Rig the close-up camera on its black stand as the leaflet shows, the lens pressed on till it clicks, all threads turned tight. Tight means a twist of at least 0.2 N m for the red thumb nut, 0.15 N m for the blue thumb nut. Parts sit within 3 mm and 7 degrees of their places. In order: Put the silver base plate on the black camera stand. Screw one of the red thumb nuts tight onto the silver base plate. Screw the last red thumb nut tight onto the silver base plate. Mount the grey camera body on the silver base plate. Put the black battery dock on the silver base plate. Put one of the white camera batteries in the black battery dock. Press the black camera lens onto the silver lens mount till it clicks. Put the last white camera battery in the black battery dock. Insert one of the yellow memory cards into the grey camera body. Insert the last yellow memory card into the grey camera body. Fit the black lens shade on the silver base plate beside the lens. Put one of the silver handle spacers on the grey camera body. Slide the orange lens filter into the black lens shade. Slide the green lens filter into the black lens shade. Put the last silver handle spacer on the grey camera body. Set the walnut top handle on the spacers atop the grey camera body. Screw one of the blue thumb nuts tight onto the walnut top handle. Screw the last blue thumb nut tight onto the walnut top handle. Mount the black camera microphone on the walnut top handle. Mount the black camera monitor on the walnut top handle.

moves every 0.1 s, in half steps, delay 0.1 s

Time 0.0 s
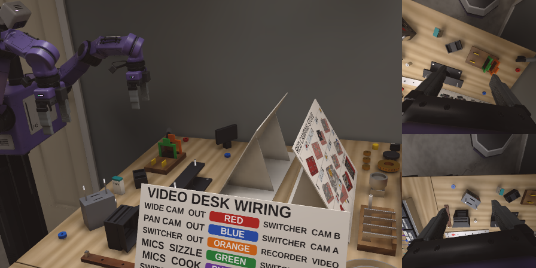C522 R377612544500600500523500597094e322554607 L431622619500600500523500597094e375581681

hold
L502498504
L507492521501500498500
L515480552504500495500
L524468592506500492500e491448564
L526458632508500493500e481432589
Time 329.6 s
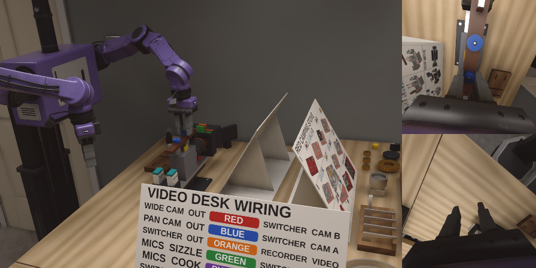C522 R402636526500600499462500593039e323556518 L472641585500600500416500554025e437568660

L500502500500654500500
L500502500500654500500e500502500
L500502500500654500500
L500502500500646500500
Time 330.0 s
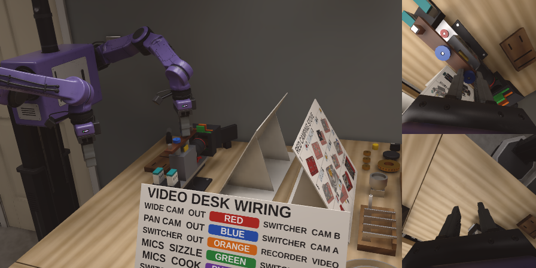C522 R402635526500600499462500593039e323556518 L472641585500600500488500599025e437569660

L500502500500606500500
hold
hold
L500502500500504500500
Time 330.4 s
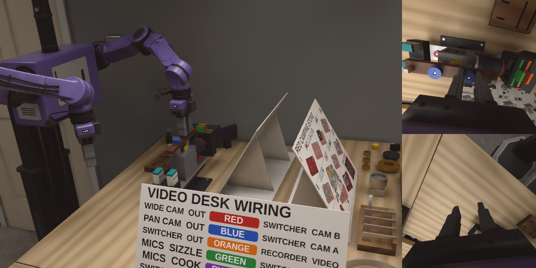C522 R402635526500600499462500593039e323556518 L472641586500600500544500590025e437569660

hold
hold
L500500500500454500510
L500500500500408500500
L500500500500370500500
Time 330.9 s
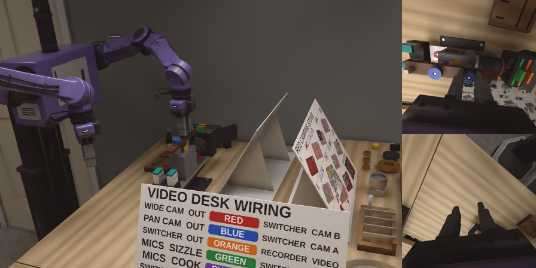C522 R402635526500600499462500593039e323556518 L472641586500600500534500594035e437569660

L500498500500358500500
L500498500500356500500e494492498
L500498500500356500500
L500500500500356500500
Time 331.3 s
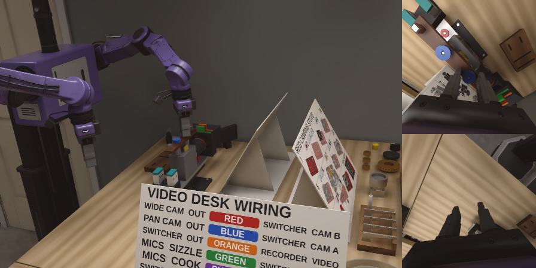C522 R402636526500600499462500593039e323556518 L472641586500600500456500590035e437568659

L500500500500356500500
L500500500500356500500
L500500500500356500500
L500500500501356498500e492490494
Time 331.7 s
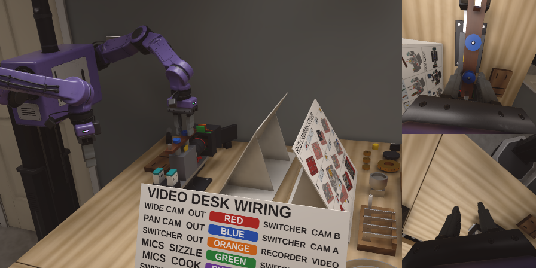C522 R402636526500600499462500593039e323556518 L472641585499600500404499528035e436568659

L500500500501356498500
L500500500501356498500
L500498500498356499500
L499500502500356500500
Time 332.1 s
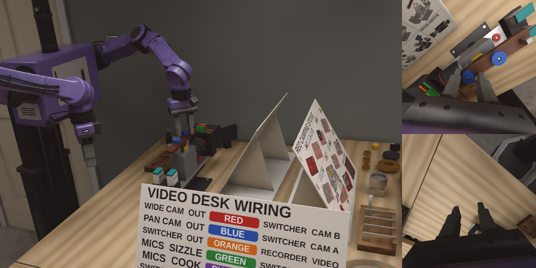C522 R402636526500600499462500593039e323556518 L472641585500600500414500448035e435567658

L500500503500356500500e492490494
L500500503500356500500
L500500500500356500500
L500498500500356500500
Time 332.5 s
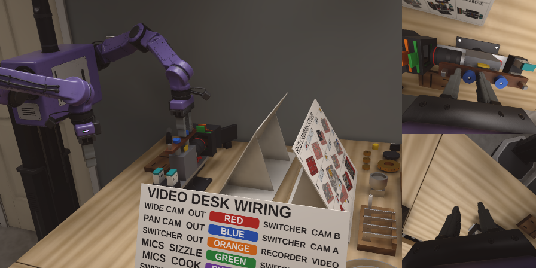C522 R402636526500600499462500593039e323556518 L472642586500600500470500404035e435565658

L500498500500364500500
L502500501500402500500
L500500500500446500500
hold
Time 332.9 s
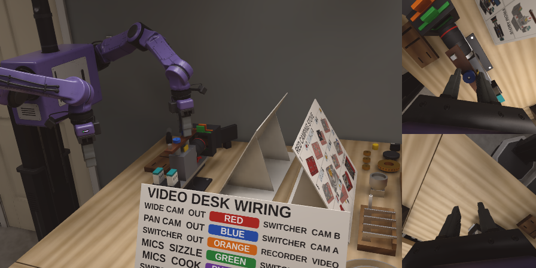C522 R402635526500600499462500593039e323556518 L472641586500600500549500413035e434564657

hold
hold
hold
L499500502500550500465
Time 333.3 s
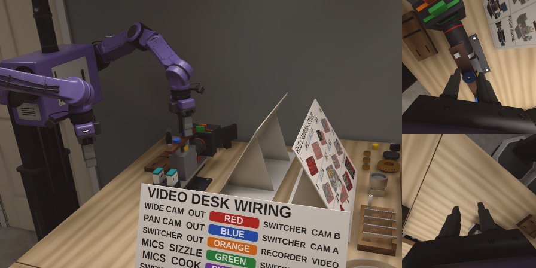C522 R402636526500600499462500593039e323556518 L472641585500600500553500415035e434564657

L499500502500598500500
L499500502500636500500e505504504
L500502500500646500500
L500502500500650500500
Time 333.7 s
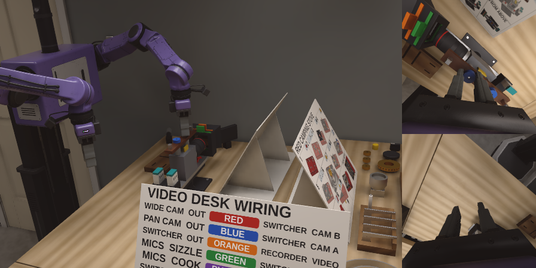C522 R402636526500600499462500593039e323556518 L472641586500600500503500400026e434565658

L500502500500650500500
L500504500500650500500
L500504500500650500500
L500504500500650500500
